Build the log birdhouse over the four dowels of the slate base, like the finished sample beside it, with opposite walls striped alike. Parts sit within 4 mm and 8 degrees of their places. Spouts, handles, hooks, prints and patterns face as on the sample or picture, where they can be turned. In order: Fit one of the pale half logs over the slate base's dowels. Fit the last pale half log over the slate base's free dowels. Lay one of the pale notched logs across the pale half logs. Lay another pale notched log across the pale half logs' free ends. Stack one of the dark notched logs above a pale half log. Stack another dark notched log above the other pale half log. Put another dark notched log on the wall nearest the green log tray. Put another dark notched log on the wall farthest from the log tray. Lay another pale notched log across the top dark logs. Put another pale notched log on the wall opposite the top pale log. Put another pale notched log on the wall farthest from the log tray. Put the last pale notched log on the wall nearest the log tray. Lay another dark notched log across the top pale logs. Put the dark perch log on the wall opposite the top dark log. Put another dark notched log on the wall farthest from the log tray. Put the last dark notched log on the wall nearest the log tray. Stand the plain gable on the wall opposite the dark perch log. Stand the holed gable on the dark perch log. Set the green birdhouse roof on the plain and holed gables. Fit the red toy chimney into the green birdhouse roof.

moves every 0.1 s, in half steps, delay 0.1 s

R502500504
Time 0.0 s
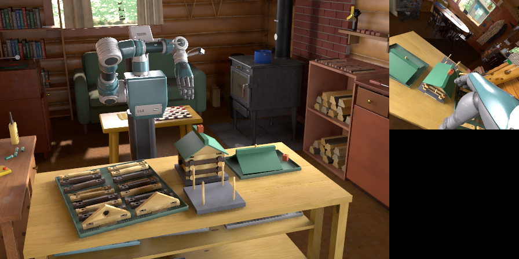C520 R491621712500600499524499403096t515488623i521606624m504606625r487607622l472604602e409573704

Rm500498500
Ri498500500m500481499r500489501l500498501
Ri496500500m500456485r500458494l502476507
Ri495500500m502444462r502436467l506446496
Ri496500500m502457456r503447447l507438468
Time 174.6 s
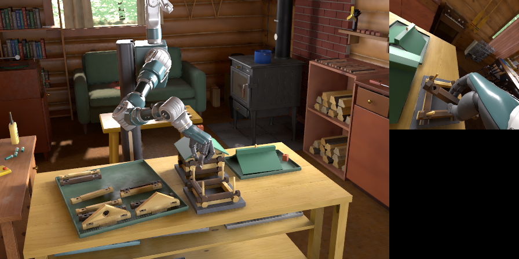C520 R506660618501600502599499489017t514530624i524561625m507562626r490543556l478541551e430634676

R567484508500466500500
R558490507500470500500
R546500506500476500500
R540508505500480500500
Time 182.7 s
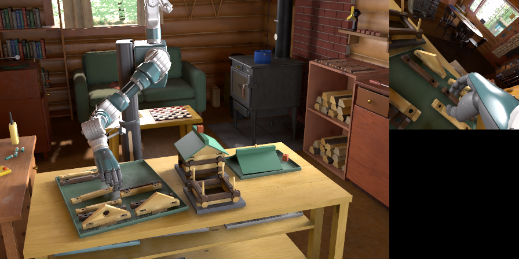C520 R422679599502600502553500415027t515526624i524568626m507568626r490540566l479539560e402639700

R466516494499514502500
R475526498499510502500
R483532501500508500500
R490534501
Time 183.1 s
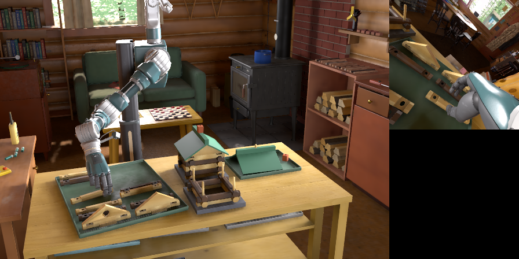C520 R415684598502600501545500411027t515526624i524568626m507568626r490540566l479539560e401639700

R496530502
R501518503
R502506504
hold
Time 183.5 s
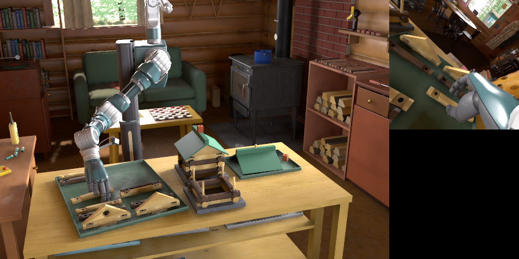C520 R413689597502600501544500410027t515526624i524568626m507568626r490540566l479539560e402641701

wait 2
R502510504
R502520504497502501500
R502528504
R502528504
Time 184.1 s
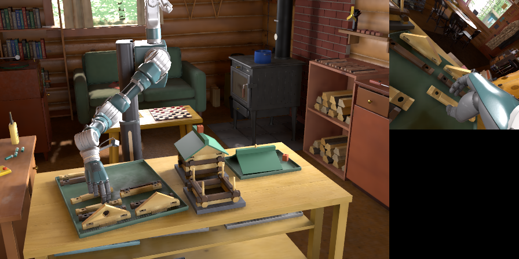C520 R414691597502600501544500410027t515526624i524568626m507568626r490540566l479539560e403642701

R502524504
R502518504
hold
hold
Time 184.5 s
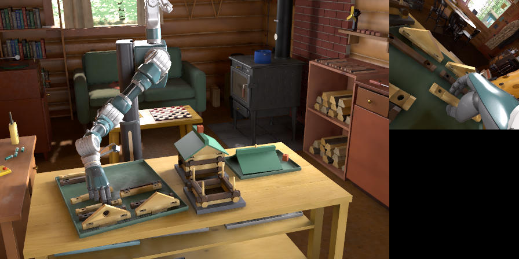C520 R414697598502600500544499410027t515526624i524568626m507568626r490540566l479539560e405644701

R502498504
hold
Rt500503500i499496500m500496500
R502500504t500505500i499494500m500494500
Rt500505500m500494499
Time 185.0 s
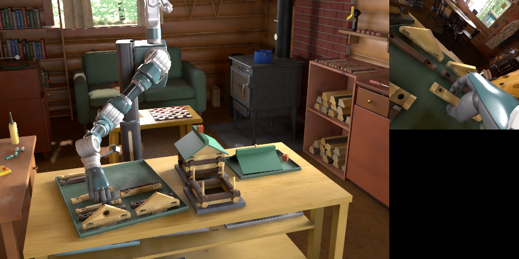C520 R413697598502600500544499410024t515527624i524567626m507567626r490540566l479539560e405644701

R502500504t500505500i500494500m500493499
Rt500501499i500498499m500498499
Rt501507498i500496499m499496499r500500499l500500499
R502498504t502514496i499495498m499494497r500500497l500500497
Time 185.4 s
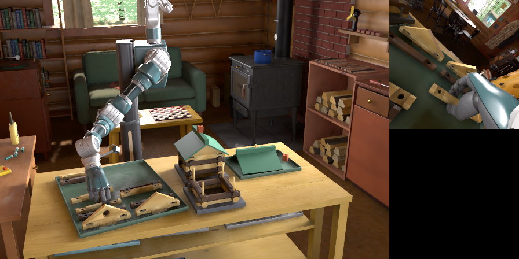C520 R413697598502600500544499410019t515528625i524562626m507563626r490540566l479539560e405644701

R505482503t502518495i499493498m499493497l501500497
R507466504t502516495r500500497
R509456504t501516495i499492497m500492497r500500497l501501497
R514456504
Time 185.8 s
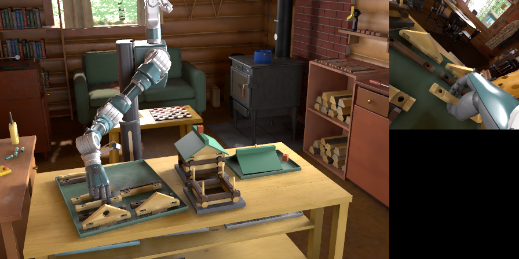C520 R414692598502600500544499410017t515530624i524562625m506562625r490540562l479539556e403643701

R521456504r500500497
R527460506i499492498r500500497l500500498
R534466506500502500500
R542472506
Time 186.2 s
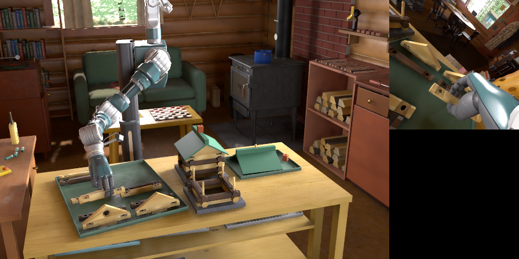C520 R418684598502600500543499410017t515530624i524562625m507562626r490540559l479540553e402641701

R547476504r500501498l500501498
R553480503500502500500
R565484506
R578484508501502498500r499501499l500501499
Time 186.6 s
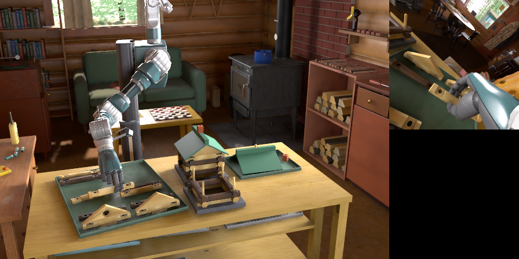C520 R428680598502600500542500409017t515530624i524562625m507562626r491541557l479541551e402641700

R594482506501504498500e536510473
R605482507500504500500
R612482508500504500500r500502499
R612480508500504500500
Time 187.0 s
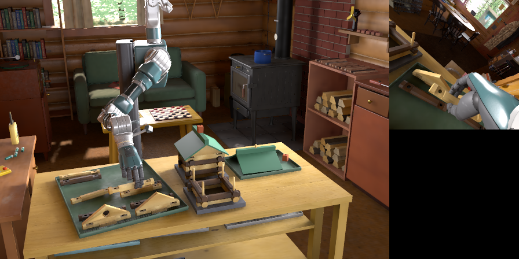C520 R447676598502600501540500408017t515530624i524562625m507562626r490541557l478542551e408643697

R610480507500504500500
R610480507500504500500
R610480507500506500500
R612480508
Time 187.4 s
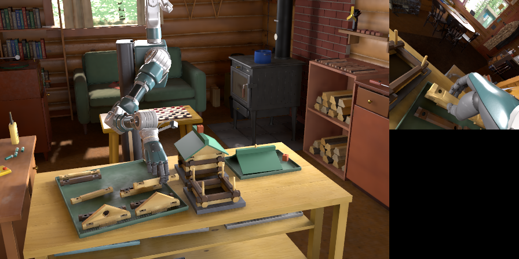C520 R470672599502600501536500407017t515530624i524562625m507562626r490543556l478542551e416644691

R612480508500504500500
R610480507500504500500
R610480507500504500500
R609480509500504500500
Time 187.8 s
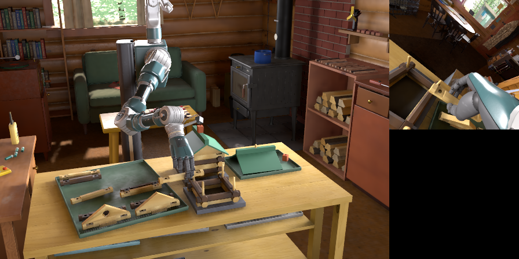C520 R493668600502600501533500406017t515530624i524562625m507562626r490543556l478542551e428643683

R607480508500506500500e567472460
R602482509e564468463
R584486507500504500500e556472472
R562494507
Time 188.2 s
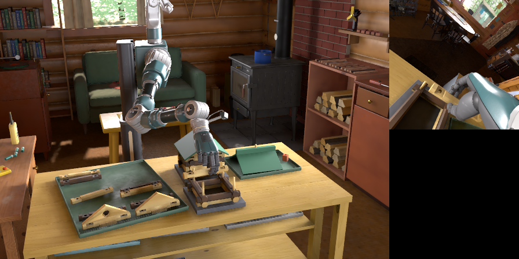C520 R515664601502600501530501405017t515530624i524562625m507562626r490543556l478542551e442638675

R543506507
R530514505
R519520503
R511524502
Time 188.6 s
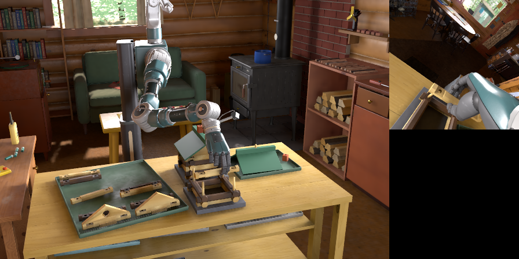C520 R523665601502600501529501404017t515530624i524562625m507562626r490543556l478542551e449635672

R505520503
hold
hold
R501500503500502500500
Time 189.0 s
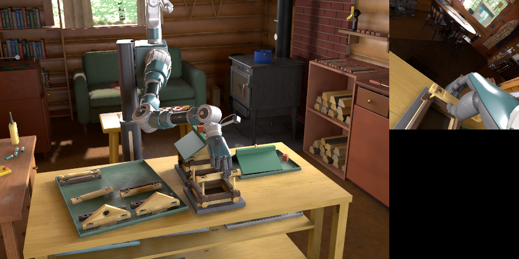C520 R524668601502600501529501404017t515530624i524562625m507562626r490543556l478542551e449636673

hold
hold
hold
R503500502497500501500
R503502502496502502500
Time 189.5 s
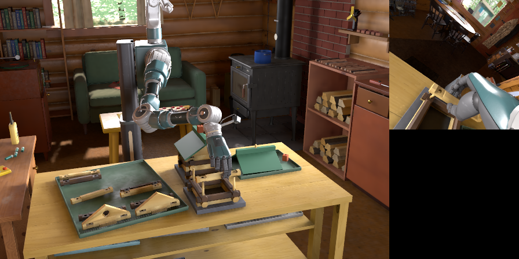C520 R524669601502600501529501404017t515530624i524562625m507562626r490543556l478542551e449636673

R503504502496504502500
R503504502496504502500
R503506502
R502508504
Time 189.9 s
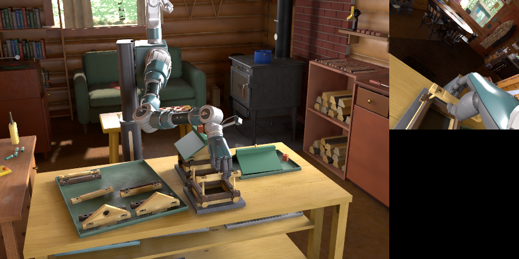C520 R524669600500600498526498404017t515530624i524562625m507562626r490543556l478542551e450636673

R502512504
R501512503
hold
hold
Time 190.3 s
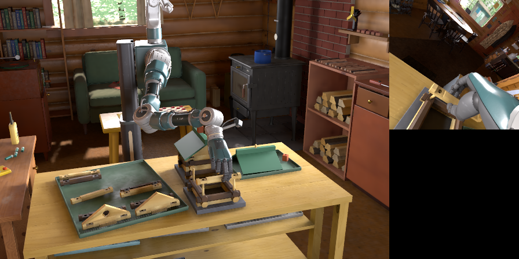C520 R524672600500600499526499404017t515530624i524562625m507562626r490543556l478542551e450637673

hold
R501516506
R499534504t502516495i498491497
R497548505
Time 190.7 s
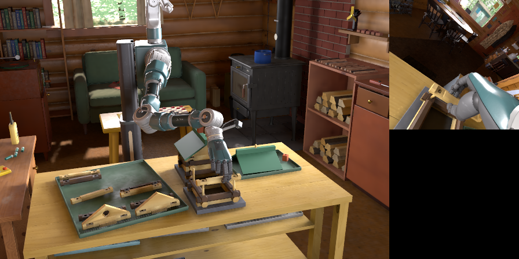C520 R524674601500600499526499404017t515530624i524562625m507563626r490543556l478542551e450637673

R497550505e498510506
R498542506
R499528504
R499518504
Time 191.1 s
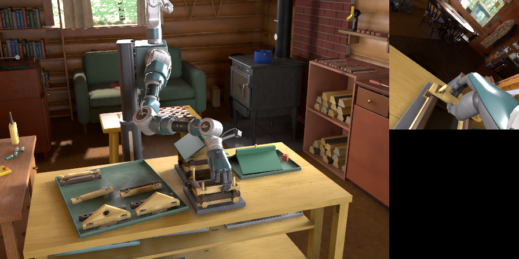C520 R524682601500600498527498404017t515531624i523562625m507563626r490543556l478542551e449640675

R499512504
hold
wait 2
Rt501508498i499495498m500496498
R501500503t500499500i500499500m500499500
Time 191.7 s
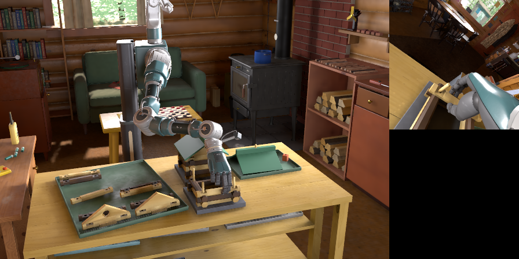C520 R524684601501600498527498404017t515531624i523562625m507563626r490543556l478542551e449641675

Ri500501500m500501500
Rt500498500i500502500m500501500
Rt500498500i500502500m500502500
Rt500498500i500503500m500503500
Rt500498500m500503500
R502496504t500499500i500503500m500503500r500499502l500499502
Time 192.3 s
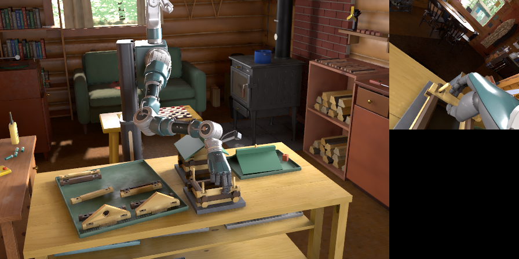C520 R524684601500600498526498404023t515527624i524565626m507566626r490543556l478542551e449640675

R501480503t500499500r500499504l500499503
R498464503i500501500r500497505l501498506
R495454504m499500499r500499506l500500504
R490452505l500500502
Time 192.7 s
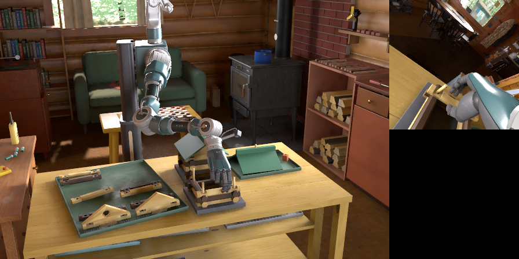C520 R523679601500600498526498404027t515526624i524568626m507568626r490541560l478540555e449639674

R485454505r500501503l500500502
R480460506r500500502
R472468506r500500502
R467474507l500500502
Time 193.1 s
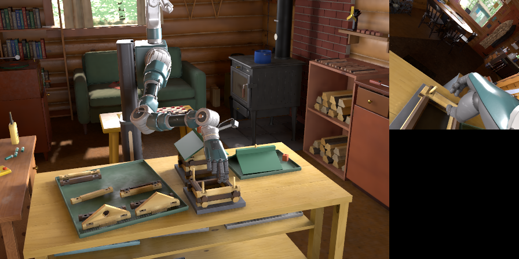C520 R519670601501600498526498404027t515526624i524568626m506568625r490541564l478540557e445638674

R461480508r500499501
R458486509500498500500e468502508
R454492508l501499501e465504510
R446498510e462508514
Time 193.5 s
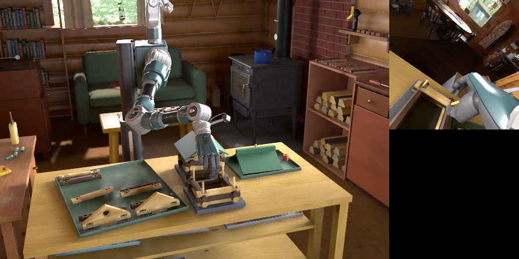C520 R512667602501600498527498404027t515526624i524568626m506568625r490540566l478540559e440639676

R437502512
R428506515
R413510520502498501500
R399512523
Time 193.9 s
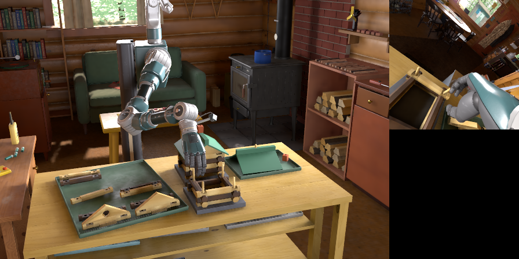C520 R499667604501600498527498404027t515526624i524568626m506568625r490540566l479539560e431642681

R393514526e428514551
R393514528e428508556
R394514531500498500500
R394512534
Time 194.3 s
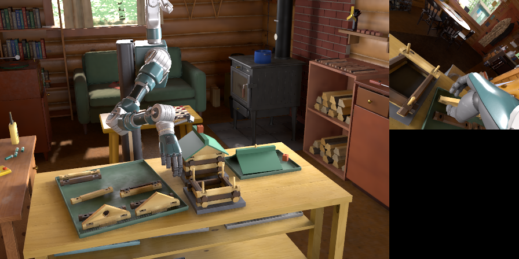C520 R477670609501600499528499404027t515526624i524568626m506568625r490540566l479539560e416646692

R395512537
R397512538
R397514541503498499500
R397512541e464508567
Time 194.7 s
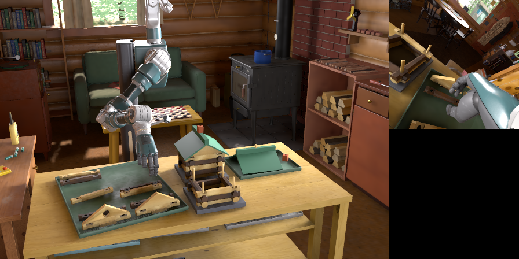C520 R454672616501600499529498404027t515526624i524568626m506568625r490540566l479539560e403647707

R398512543e480518568
R403514547e480512568
R402512548e484510566
R401510550500498500500e491512561
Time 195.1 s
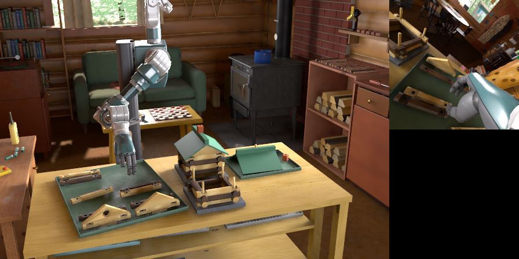C520 R433675625502600500530499405027t515526624i524568626m506568625r490540566l479539560e396649723

R401512553e492510559
R403512554e505516551
R404512557e523530541
R407512559502498501500e535538530
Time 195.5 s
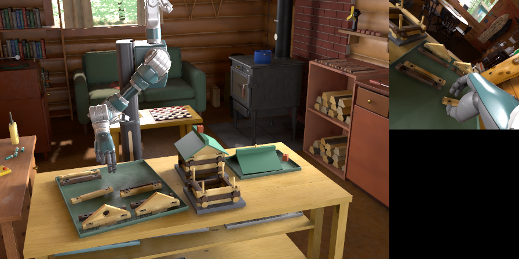C520 R409678637502600500531499405027t515526624i524568626m506568625r490540566l479539560e397654740

R408512562e537536520
R409512563e535532508
R411512564e533528500
R415510561e528522490
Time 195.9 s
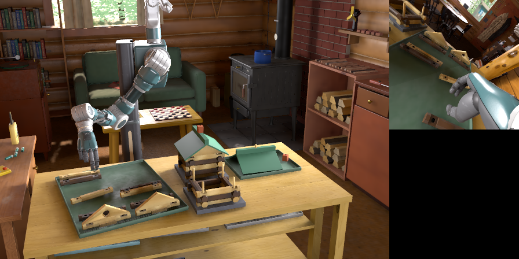C520 R392680649502600500532499405027t515526624i524568626m506568625r490540566l479539560e403660745

R431510551e520512484
R451510539502498501500e512508482
R467516529e511508479
R477522521e515510477
